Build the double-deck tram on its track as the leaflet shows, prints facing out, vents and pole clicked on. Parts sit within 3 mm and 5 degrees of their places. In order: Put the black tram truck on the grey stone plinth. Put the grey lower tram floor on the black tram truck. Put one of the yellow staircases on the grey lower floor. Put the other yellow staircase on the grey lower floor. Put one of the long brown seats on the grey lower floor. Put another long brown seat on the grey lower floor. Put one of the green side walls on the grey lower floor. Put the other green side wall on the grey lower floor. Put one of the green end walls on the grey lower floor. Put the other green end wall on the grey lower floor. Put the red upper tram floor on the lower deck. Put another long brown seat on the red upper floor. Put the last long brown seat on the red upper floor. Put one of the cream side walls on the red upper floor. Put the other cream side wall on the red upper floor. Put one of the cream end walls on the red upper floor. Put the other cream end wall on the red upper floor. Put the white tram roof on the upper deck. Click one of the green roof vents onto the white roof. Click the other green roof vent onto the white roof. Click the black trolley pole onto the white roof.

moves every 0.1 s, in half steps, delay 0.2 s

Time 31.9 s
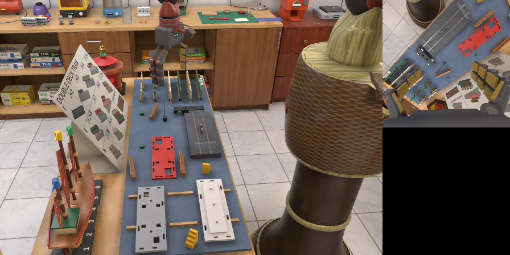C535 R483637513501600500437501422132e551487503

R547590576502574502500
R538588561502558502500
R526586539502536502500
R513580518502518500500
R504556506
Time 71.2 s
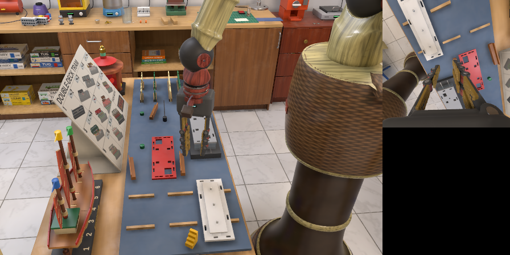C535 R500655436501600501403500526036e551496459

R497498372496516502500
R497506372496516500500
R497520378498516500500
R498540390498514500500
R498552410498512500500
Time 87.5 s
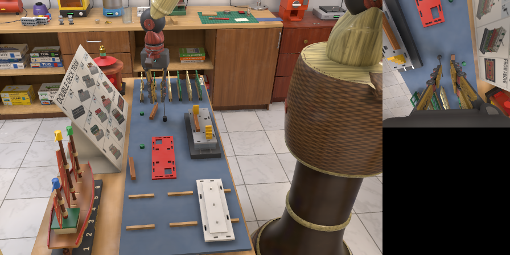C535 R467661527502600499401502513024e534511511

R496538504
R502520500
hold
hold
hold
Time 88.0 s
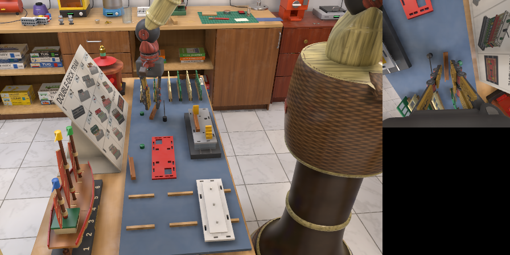C535 R463671530501600499401501515024e529521514

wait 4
R502496500
hold
hold
R502502500
R502510498
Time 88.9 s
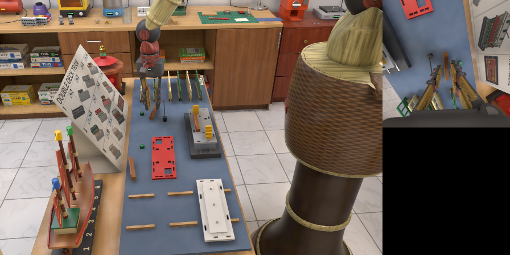C535 R463671529501600499401501515024e529521514

R502522498
R502530500
R504526502
R502512502500500502476
R502502500
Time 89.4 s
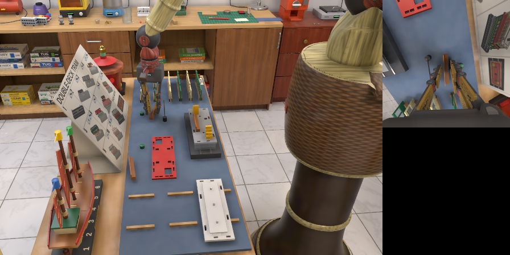C535 R463677529501600499401501515024e528525514

R504500500
hold
hold
hold
hold
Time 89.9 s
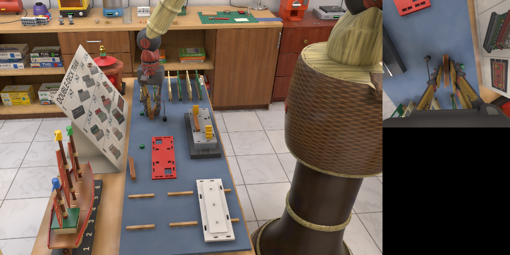C535 R463678529500600499401500515019e527526514

hold
hold
hold
hold
R502480500
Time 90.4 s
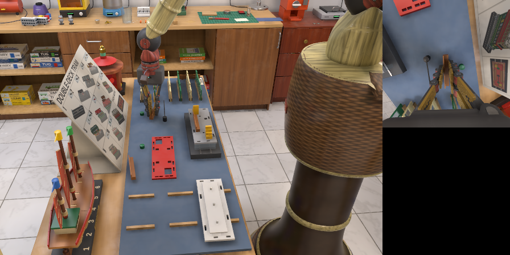C535 R463678529500600499401500515013e527526514

R502460500
R504430500
R510408498
R525398485500498498500
R547402470500494498500
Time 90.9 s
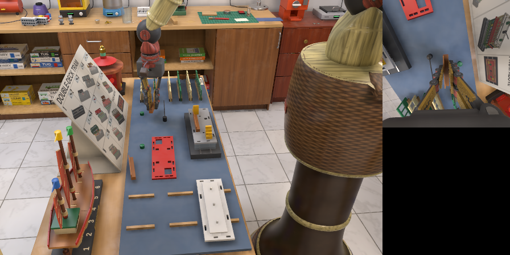C535 R463668529500600499401500515013e530520514

R572426451500490498500
R594452436500488498500
R607480426500486498500
R611492424498486498500
R613500423498486498500
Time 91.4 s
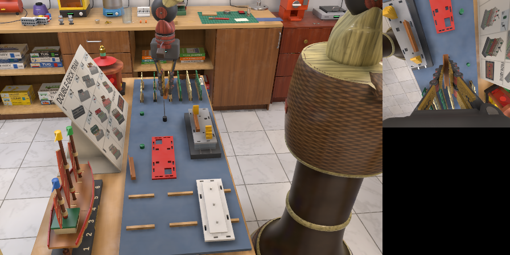C535 R480649517499600500400499507013e543498507

R609500426498486498500
R601504434500486498500
R586510445500488498500
R559530462
R533546481498496500500
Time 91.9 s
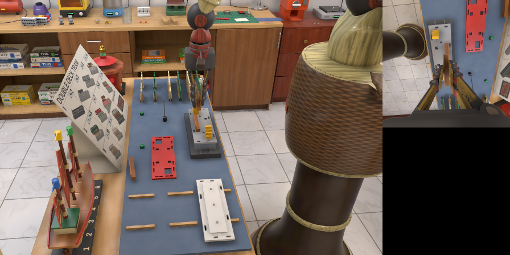C535 R507650498500600500400500495013e555488496

R516546493
R504530500
R502512502
R504502502
hold
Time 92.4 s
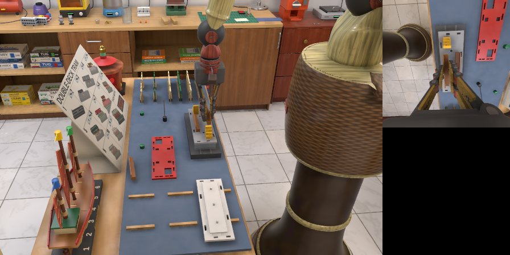C535 R513660493500600500400500492013e552493493

hold
hold
R500498502
hold
hold
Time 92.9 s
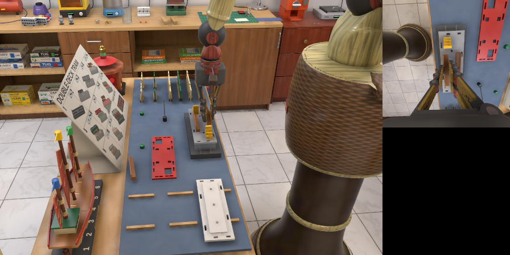C535 R513660493500600500400500492013e552493493

hold
hold
R502504500
R502512500
R502518500
R502518502
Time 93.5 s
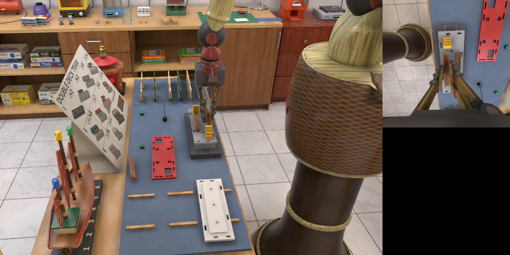C535 R513661493500600500400500492013e552494493

R502514502
R504510502
R504508502
R502508502
hold
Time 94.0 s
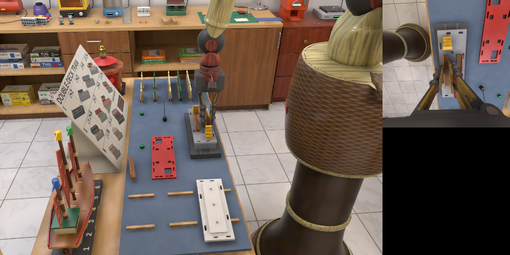C535 R513666493500600500400500492013e549498493

hold
hold
R502498502
hold
hold
hold
R502498502500500500511
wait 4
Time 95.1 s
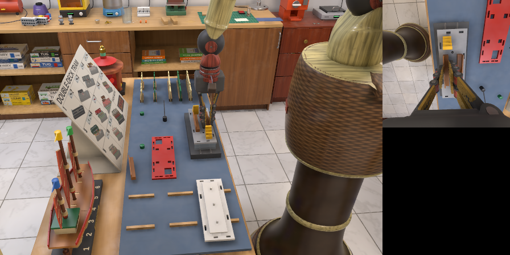C535 R513667493500600500400500492013e548499493

hold
R504498500
hold
R504492500
R504478502
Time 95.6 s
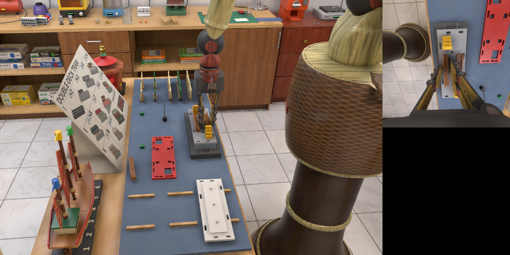C535 R513667493500600500400500492024e548499493

R502460502
R504444502
R504446506500500500494
R501468518
R500490538
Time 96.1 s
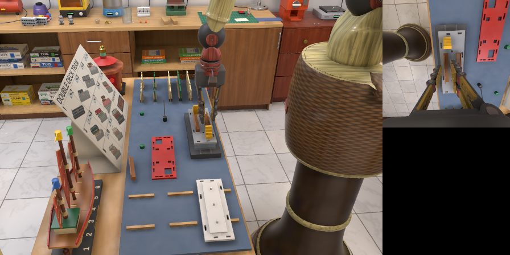C535 R513660493500600500400500492024e552493493

R495498572
R494498602
R495498624
R495496634
R496496638
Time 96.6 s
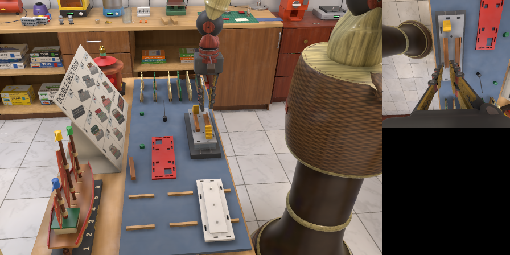C535 R512656507500600499400500492018e554491502

R494496640
R496498638
R494496638
R496496638
R495502632
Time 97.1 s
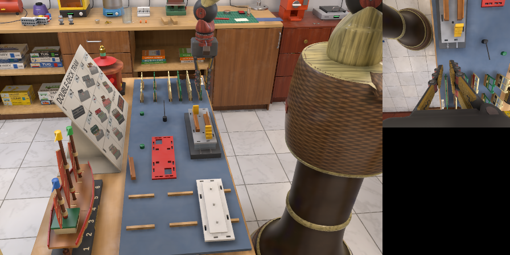C535 R511656539500600498400500492018e556494523

R495512620
R496522596
R496524562
R499520530
R500508508
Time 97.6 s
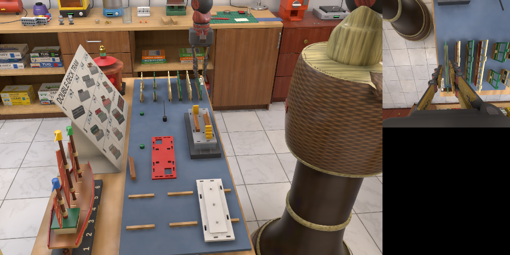C535 R509659576500600498400500492018e557502542

hold
hold
R502498498
hold
hold
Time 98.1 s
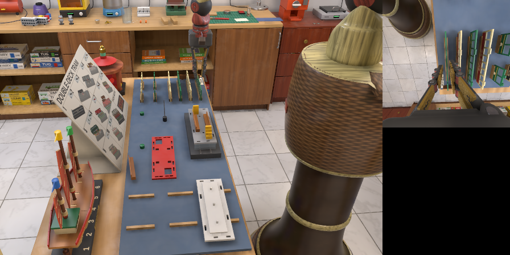C535 R509662580500600499400500492018e556505544

hold
R502498496
hold
hold
hold
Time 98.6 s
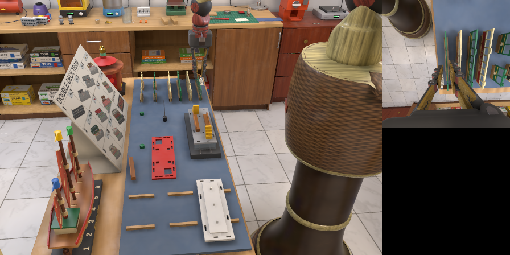C535 R509662580500600499400500492018e556506544

R500504498
R500514498
R502532498
R502540498
R504536496
R502520498500500500482
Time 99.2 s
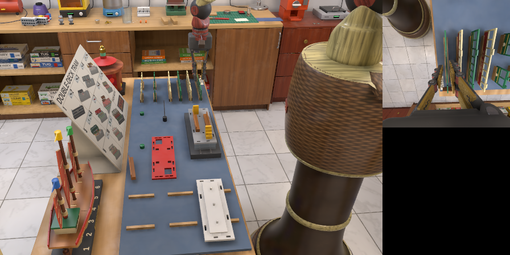C535 R509666580500600499400500492018e554509545

R502506498
R502500498
hold
hold
hold
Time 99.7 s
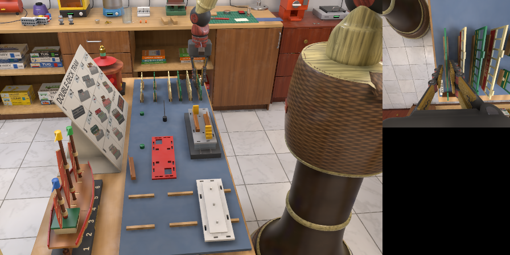C535 R509672580500600499400500492017e552513547

hold
hold
R504480498
R504462498
R504434496
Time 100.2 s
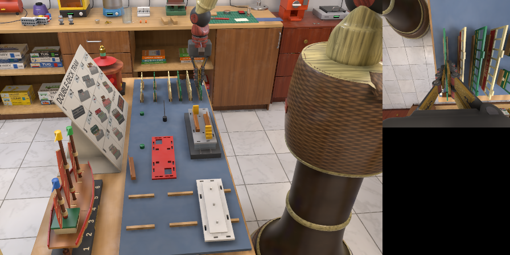C535 R509672580500600499400500492003e552513547

R504412490
R503398474
R506404450
R507426420
R510450394
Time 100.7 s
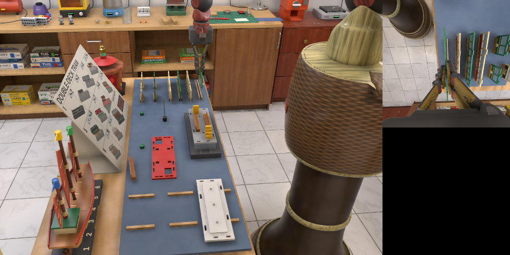C535 R509655578500600499400500492003e558500541

R511474377
R511490371
R513498369
R515500369
R515498369
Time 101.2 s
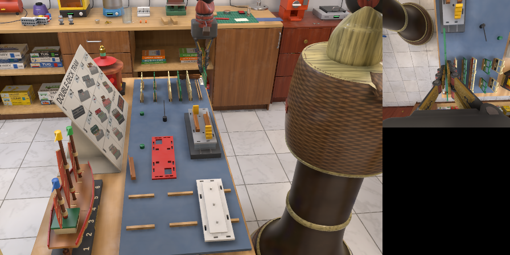C535 R511644551500600500400500492003e562487524

R515496369
R515496369
R515500371
R512498387
R508498410
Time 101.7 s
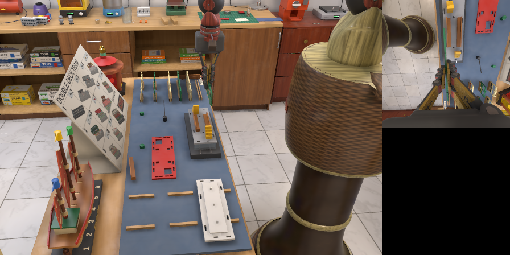C535 R514644520501600501400501492003e563482505

R506504442
R505514472
R504532490
R502546498
R502542502
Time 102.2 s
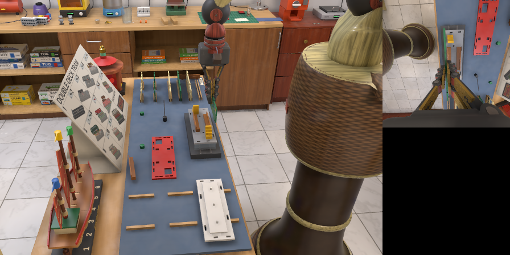C535 R516645496501600500400501492003e563482494

R500526502
R504512500
R504504500
hold
hold
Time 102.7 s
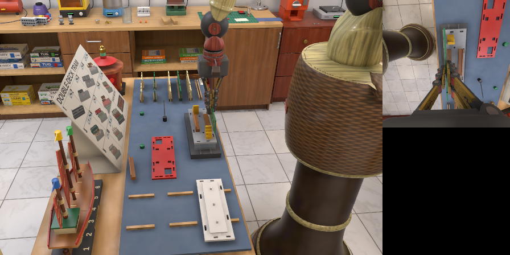C535 R516655495501600499400501492003e557489494

hold
hold
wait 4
R504496504
R504496506
hold
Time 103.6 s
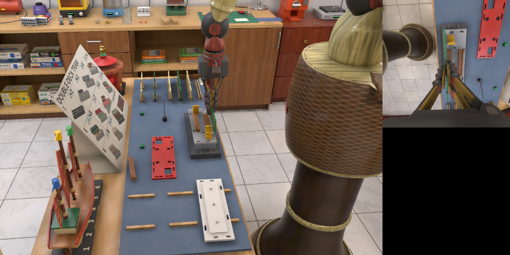C535 R516655495501600499400500492003e556489494

hold
hold
R502504502
R502512502
R502518502
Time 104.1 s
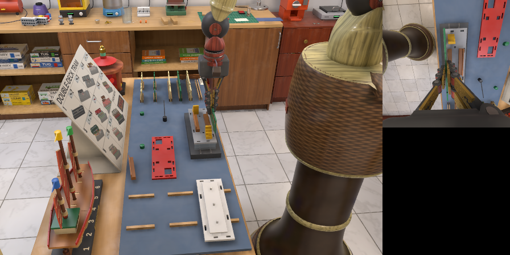C535 R516655496500600499400500492003e557489495

R502518502
R502514502
R502510502
R502508502
R504510502
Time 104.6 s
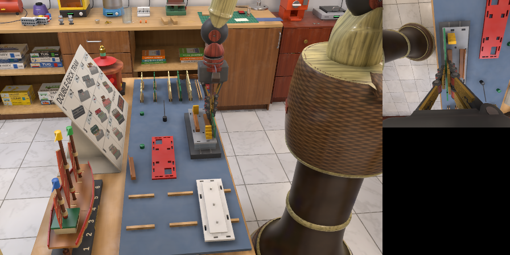C535 R516660496501600499400501492003e553492495

hold
hold
R502500502500500500510
R502500502500500500508
hold
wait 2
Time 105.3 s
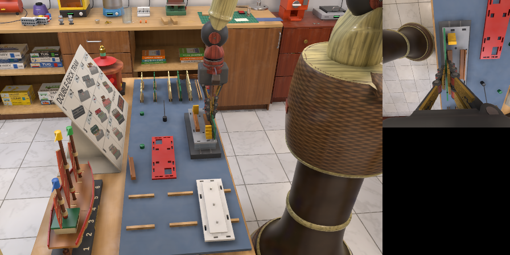C535 R516661496501600499400500492003e552494495

hold
R502494500
R502480500
R502462502
R504448502
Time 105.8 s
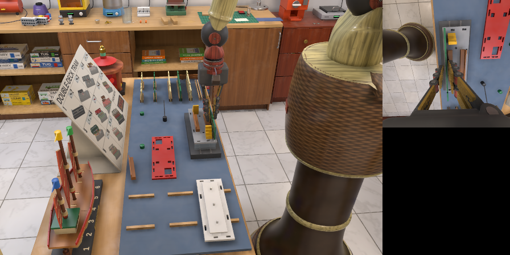C535 R516661496501600500400501492014e552494495

R504448504500500500504
R499466514
R491488530
R480498561
R470498589
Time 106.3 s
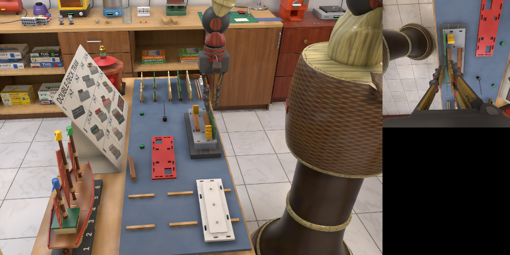C535 R516651497500600500400500492015e559486495

R462496614
R461496626
R457496630
R457496630
R457498630
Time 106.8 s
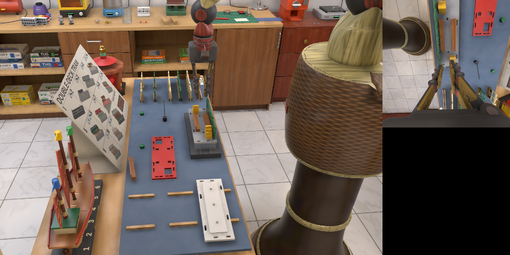C535 R508651517501600499400501492018e556490509

R455498630
R455502630
R457508628
R461528618
R466546599
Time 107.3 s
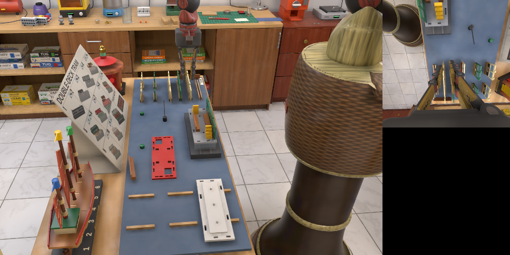C535 R495652555501600498400501492018e551498528

R479544567
R488530539
R496512512
hold
R502496496
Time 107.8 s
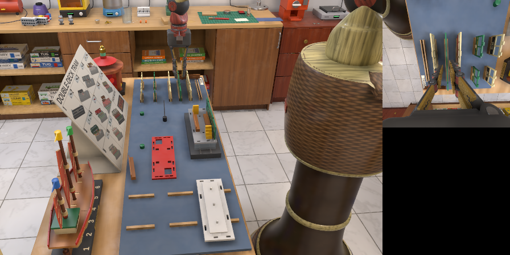C535 R488661579501600498400501492018e546512541

hold
hold
hold
R500496496
hold
